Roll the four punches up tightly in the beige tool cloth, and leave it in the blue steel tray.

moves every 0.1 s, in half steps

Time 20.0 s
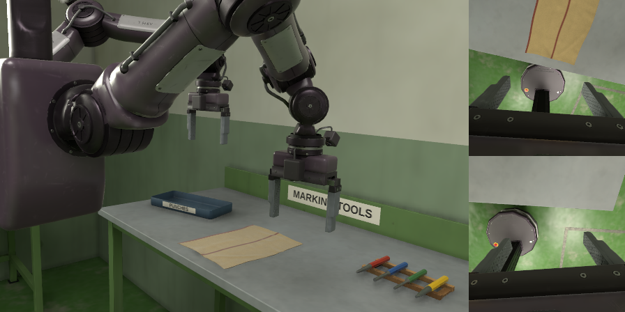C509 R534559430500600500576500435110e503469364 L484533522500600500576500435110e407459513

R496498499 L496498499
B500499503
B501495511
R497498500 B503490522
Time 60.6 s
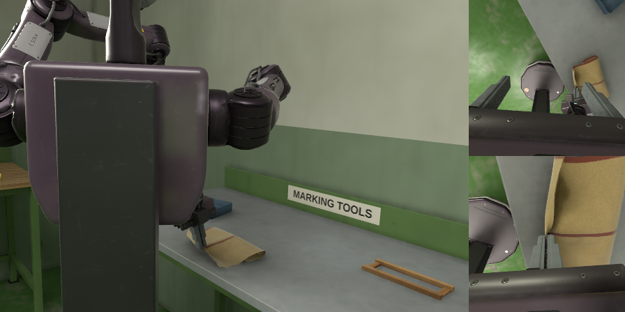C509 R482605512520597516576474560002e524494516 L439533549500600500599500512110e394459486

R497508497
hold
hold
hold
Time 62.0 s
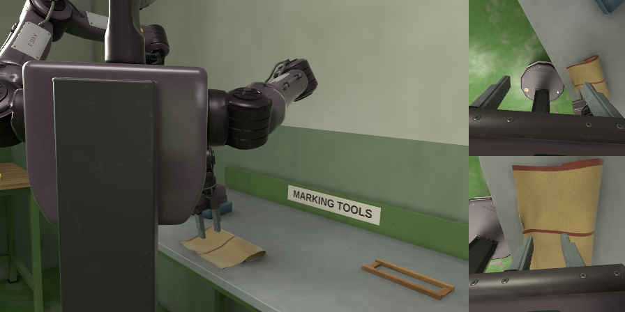C509 R490597520512599509577485561049e544490507 L439533549500600500599500512110e394460486

R559492562486500520530e591524444
R545492548489500514500e562530461
R530494530494500508500
R513496513497500503500
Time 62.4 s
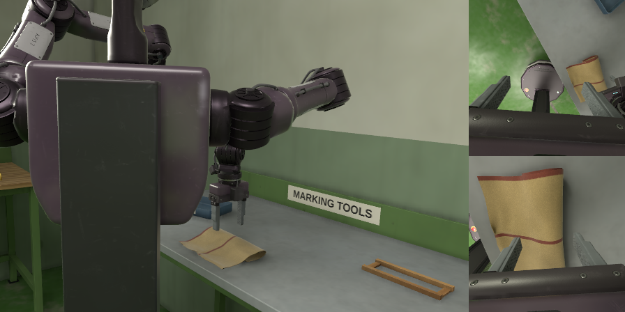C509 R501596531500600500578500562079e559495498 L439533549500600500599500512110e394459486

hold
hold
hold
R500510497
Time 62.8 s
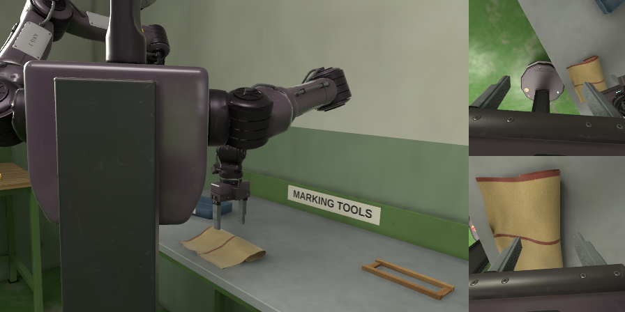C509 R501596532500600500578500562079e559495497 L439533549500600500599500512110e394459486

R500524497
R499540499
R497550500e493540516
R499548499e503548508
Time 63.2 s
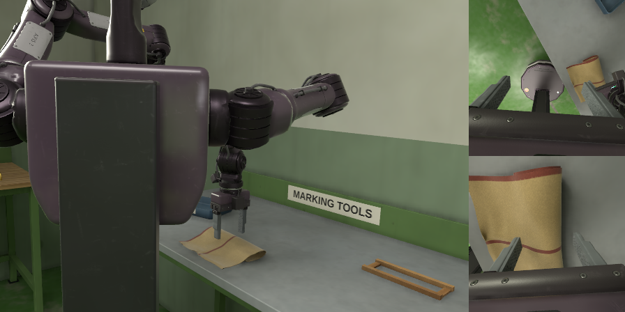C509 R501605532500600500578500562079e558501500 L439533549500600500599500512110e394459486

R500538497e500540506
R500522497e499522504
R500508497
R499502499
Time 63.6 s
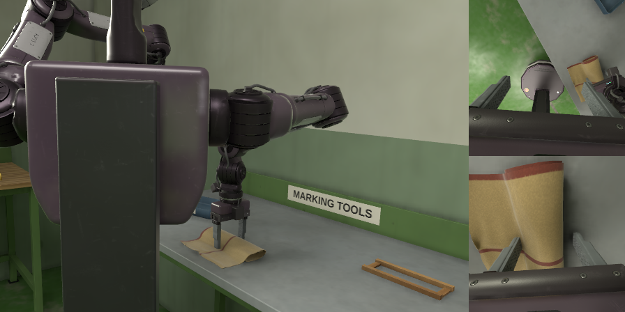C509 R501610532500600500578500562079e558506500 L439533549500600500599500512110e394459486

hold
R497500497
R499500499500500500460
R500500497500500500460
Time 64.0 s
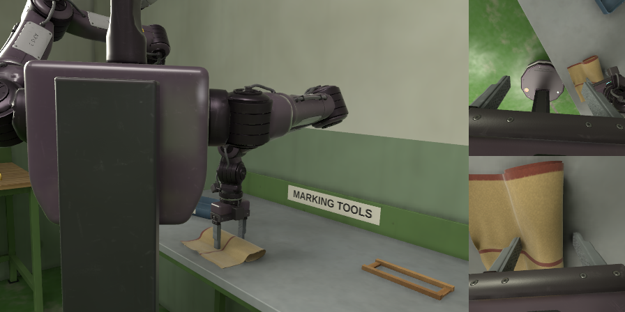C509 R501611532500600500578501562079e558506500 L439533549500600500599500512110e394459486

R500500497501500499460
hold
R499500499501500499460
R499500499500500500460
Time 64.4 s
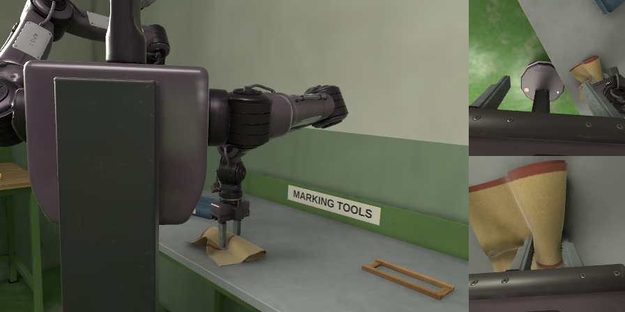C509 R501611532500600500578500562039e558506500 L439533549500600500599500512110e394459486

R499500499500500500490
R499500499501500499490
R499500499501500499490
hold
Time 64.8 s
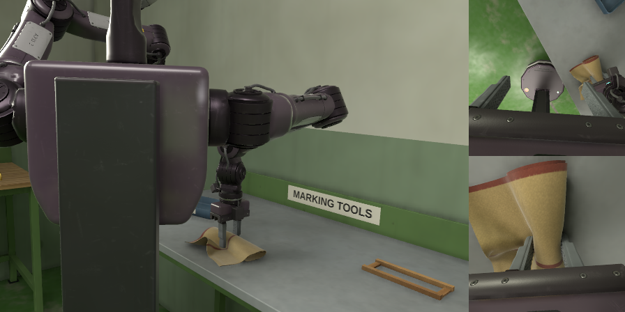C509 R501611532500600500578500562039e558506500 L439533549500600500599500512110e394459486

hold
hold
R500500497500500500490
R500500497500500500490
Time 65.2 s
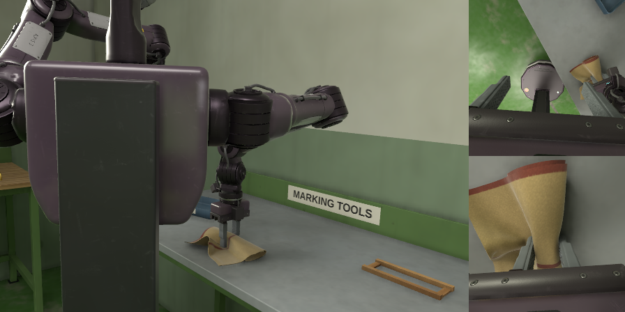C509 R501611532500600500578500562033e558506500 L439533549500600500599500512110e394459486

R499500499500500500490
hold
hold
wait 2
R500492497
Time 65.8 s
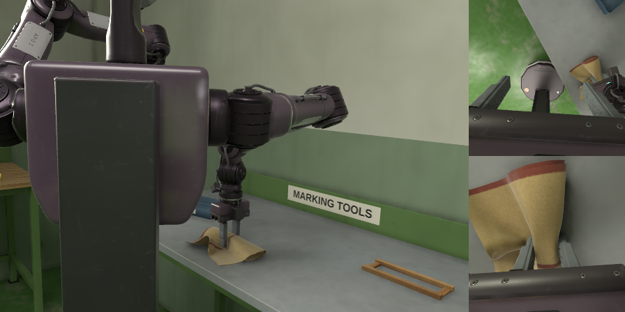C509 R501611532500600500578501562032e558506500 L439533549500600500599500512110e394459486

R500482497
R499464499
R499444499
R496424499
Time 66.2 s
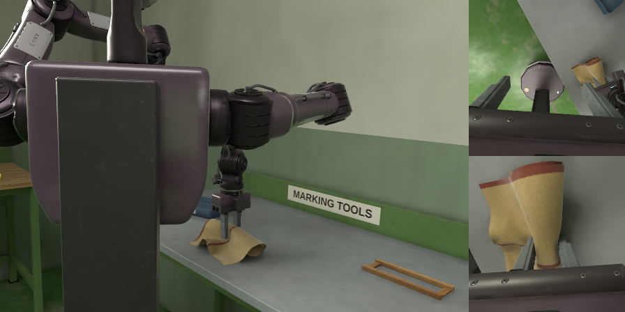C509 R502602532499600500578501562032e560504498 L439533549500600500599500512110e394459486

R496406496
R497404497e501458487
R497414497e497448489
R499434499e490452493
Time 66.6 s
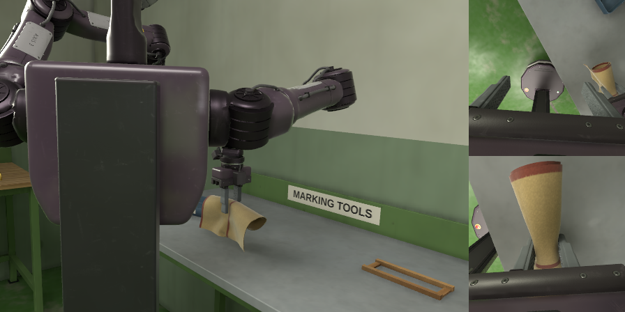C509 R501583532499600500578500562032e562495494 L439533549500600500599500512110e394459486

R499456499e490462496
R497478497e493480499
Re494492503
hold
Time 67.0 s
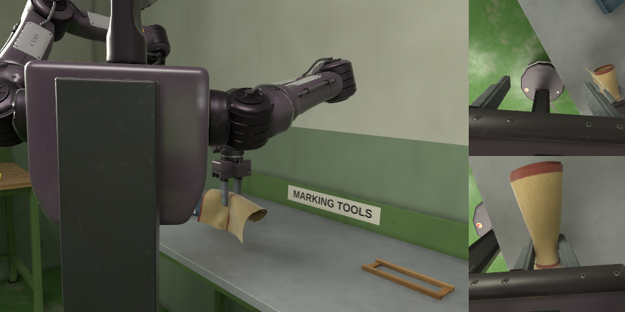C509 R501580532500600500578500562032e561490493 L439533549500600500599500512110e394459486

hold
hold
hold
hold
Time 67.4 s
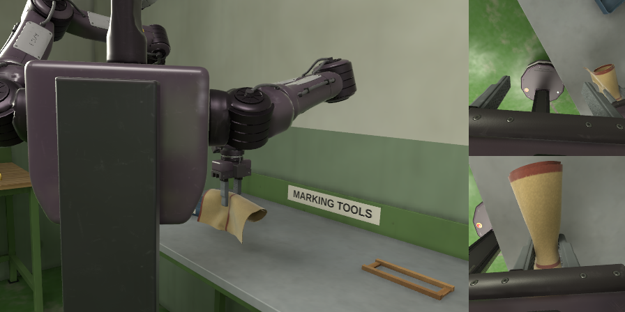C509 R501580532500600500578500562032e561490493 L439533549500600500599500512110e394459486

hold
hold
hold
hold
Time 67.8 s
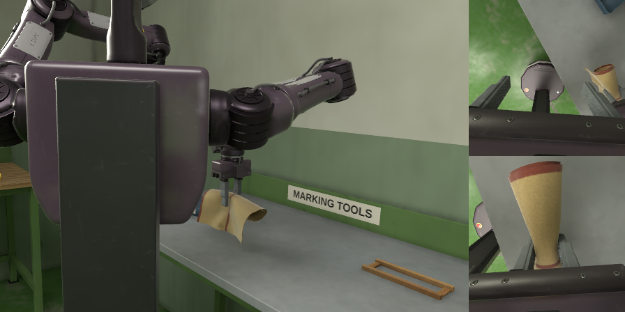C509 R501580532500600500578500562032e561490493 L439533549500600500599500512110e394459486

hold
hold
hold
hold
hold
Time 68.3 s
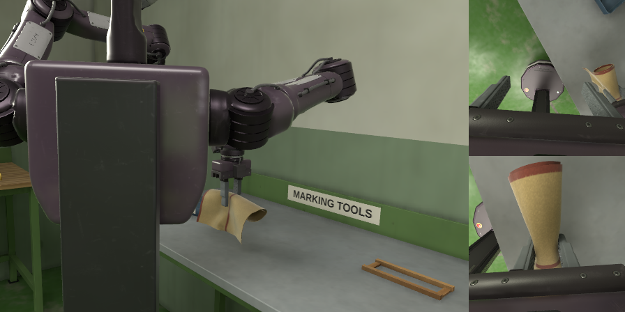C509 R501580532500600500578500562032e561490493 L439533549500600500599500512110e394459486

hold
hold
hold
B501501500
B505503500
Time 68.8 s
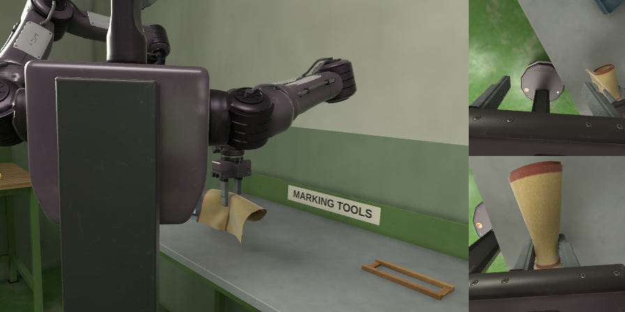C509 R501580532500600500578500562032e561490494 L439533549500600500599500512110e393459486

B511506501
B518510502
B525514502
R496496501 B532518502
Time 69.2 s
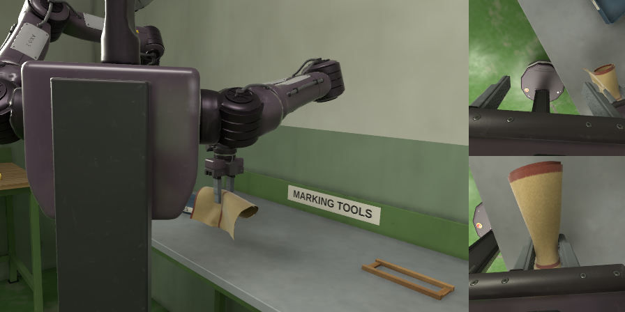C509 R495580541500600500578500563032e555490501 L432533557500600500599500512110e388460493

B537521502
B540523503
B543525503
B546526503
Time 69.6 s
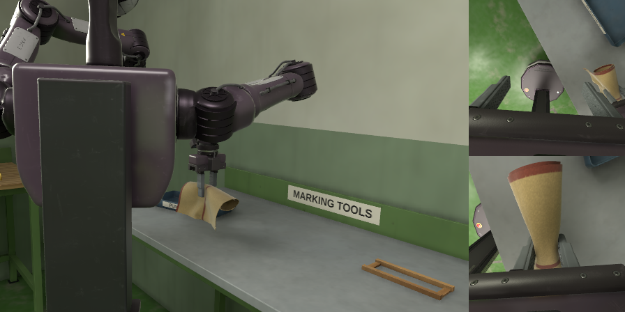C509 R481580558500600500577500563032e542490518 L418533575500600500599500513110e375459509

B547526503
B546526503
B545526503
B544525503
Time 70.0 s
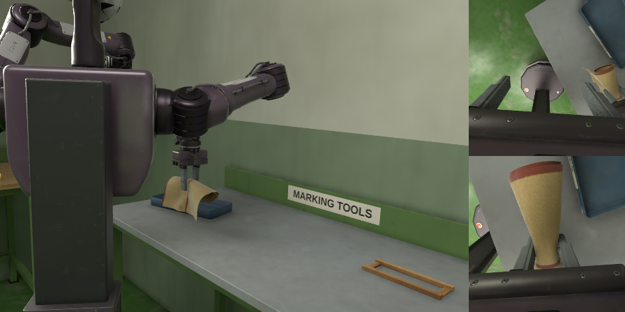C509 R467580576500600500577500564032e527490538 L404534591500600500599500514110e360459527

B541523503
B536521503
B530518502
B525514501
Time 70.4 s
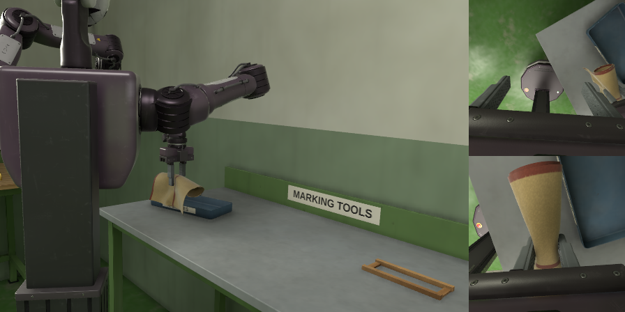C509 R453580592500600500576500565032e515490554 L390534608500600500599500515110e348459542

B519510501
B512507501
L500498494
hold
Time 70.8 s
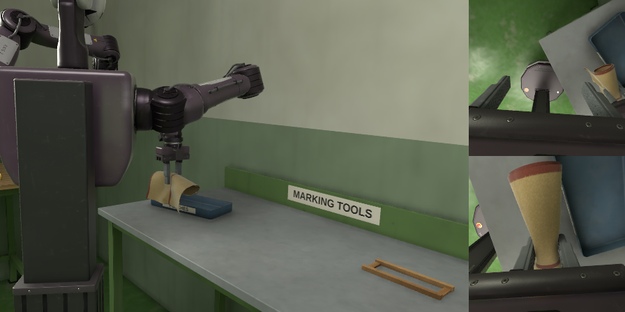C509 R450580596500600500576500565032e511490559 L387533611500600500599500515110e344459547

hold
hold
hold
hold
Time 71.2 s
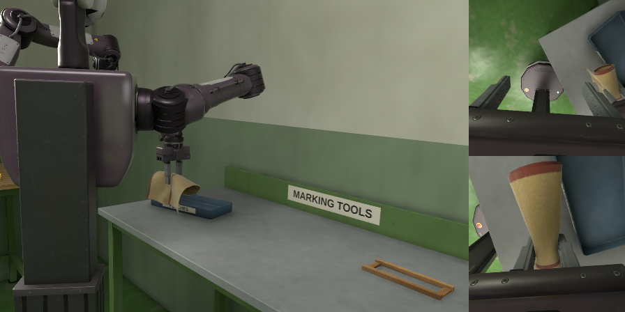C509 R450580596500600500576500565032e511490559 L388533611500600500599500515110e344459547

hold
hold
hold
hold
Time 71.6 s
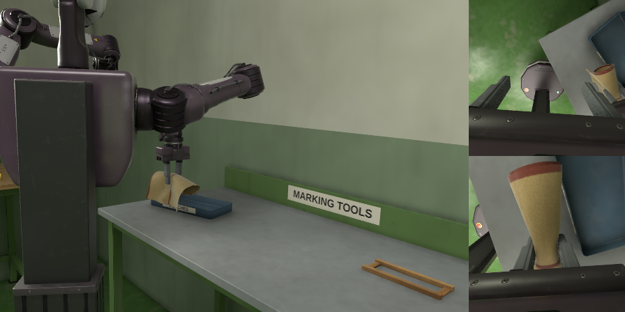C509 R450580596500600500576500565032e511490559 L388533611500600500599500515110e344459547

hold
hold
hold
hold
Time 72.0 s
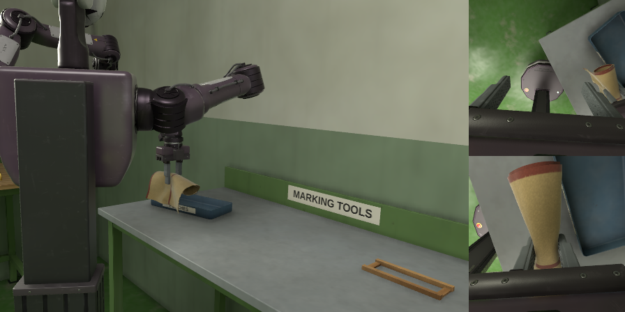C509 R450580596500600500576500565032e511490559 L388533611500600500599500515110e344459547

R506494511503498497500
R516494530507496493500
R528496557513492490500
R539496576516490487500 L497500497
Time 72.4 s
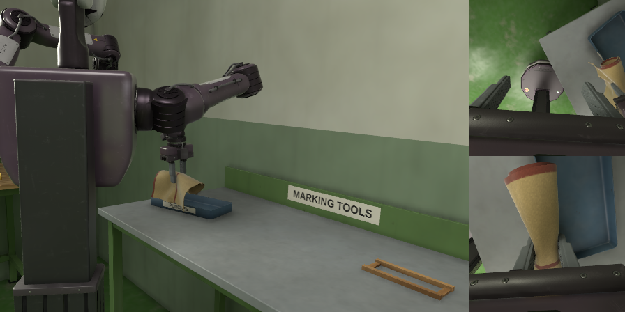C509 R455580606505600507573492568032e510490560 L388533611500600500599500515110e344459547

R545494588517488486500
R547494592518488484500e476492518
R545494591520488483490e473488518
R545490591520488483490
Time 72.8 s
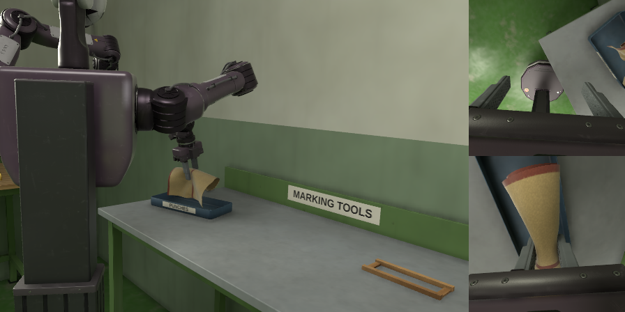C509 R466580626516597520564474572030e505488564 L388533611500600500599500515110e344459547

R545490591520488483490
R545492591520488483500
R544492589520488486500e490528518
R541492581518488487500e496538518
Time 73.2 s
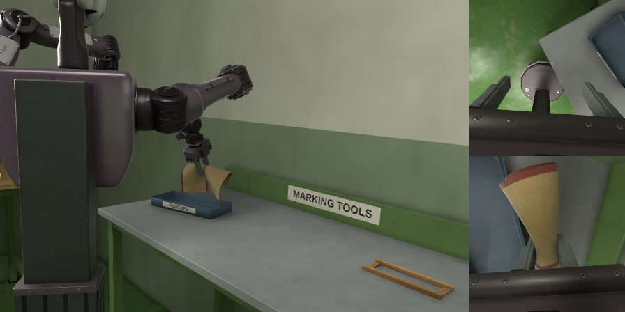C509 R476580647525590535554457573029e502491567 L387533611500600500599500515110e344459547

R534494559514492489500
R518492538510494493500
R504490516
R499492501503500497500
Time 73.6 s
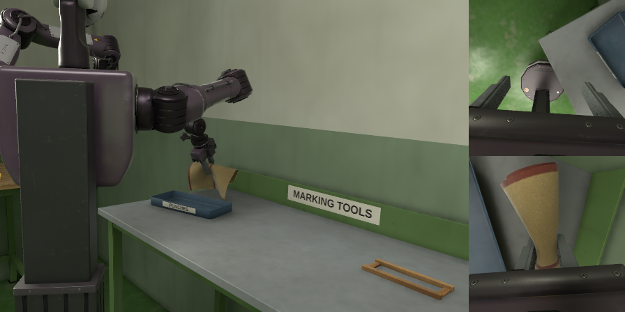C509 R481580655527587541549450572029e502494569 L388533611500600500599500515110e344459547

hold
R497494494
hold
hold
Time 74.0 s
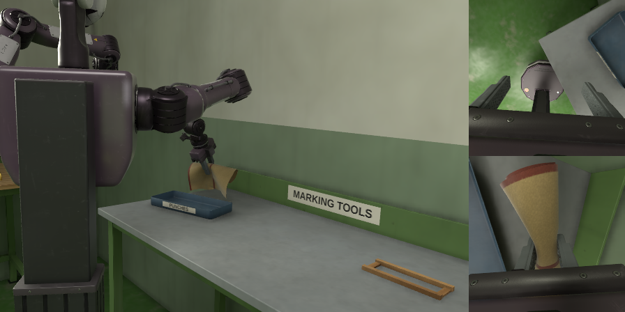C509 R481580655528587541549450572029e501494569 L388533611500600500599500515110e344459547

hold
hold
hold
hold
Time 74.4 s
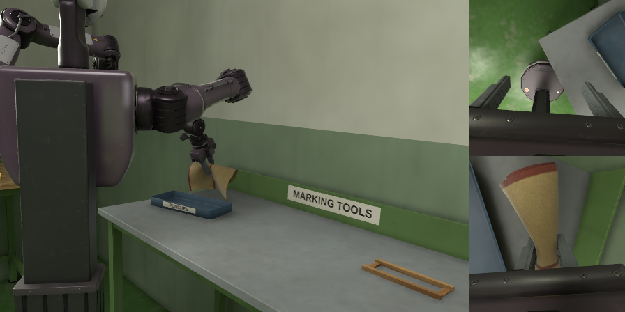C509 R481580655528587541549450572029e501494569 L388533611500600500599500515110e344459547

hold
hold
hold
hold
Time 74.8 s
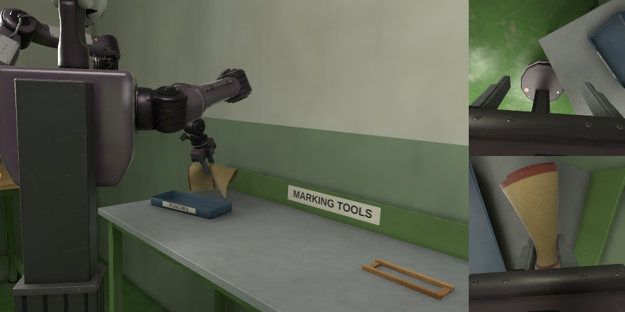C509 R481580655528587541549450572029e501494569 L388533611500600500599500515110e344459547

hold
hold
hold
hold
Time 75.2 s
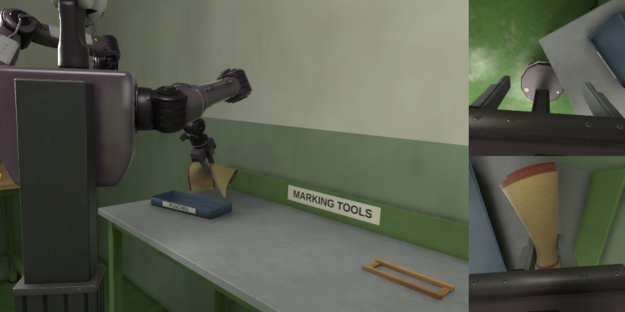C509 R481580655528587541549450572029e501494569 L388533611500600500599500515110e344459547

hold
hold
hold
hold
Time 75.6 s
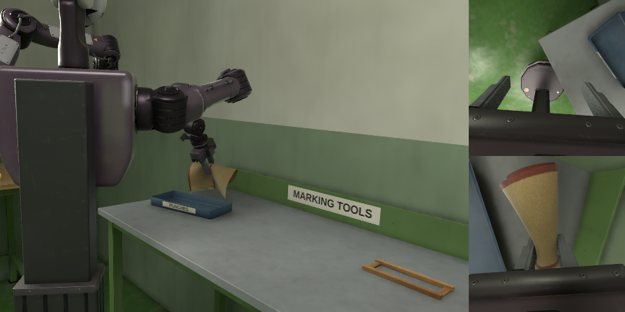C509 R481580655528587541549450572029e501494569 L388533611500600500599500515110e344459547

hold
hold
hold
hold
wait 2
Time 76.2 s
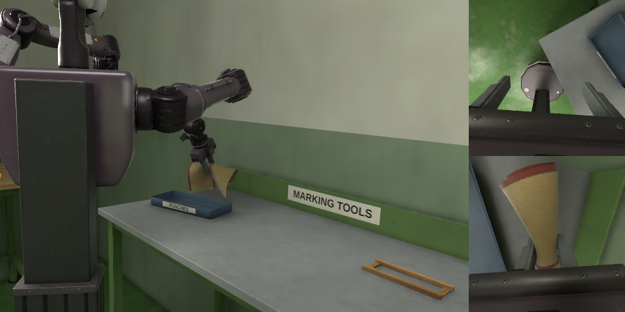C509 R481580655528587541549450572029e501494569 L388533611500600500599500515110e344459547

R496508493499500501500e497514506
R492526486496500504500e500530508
R486544477490500507500
R480552472484498510500
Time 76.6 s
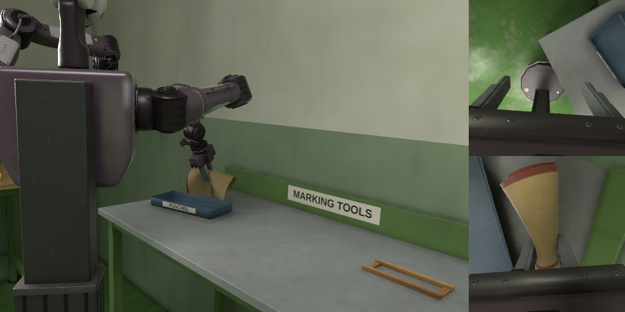C509 R479588652524590536551457575029e502498570 L388533611500600500599500515110e344459547

R472548460480498514500
R465534450476500516500
R462520442473500518500
R458512438472500520500
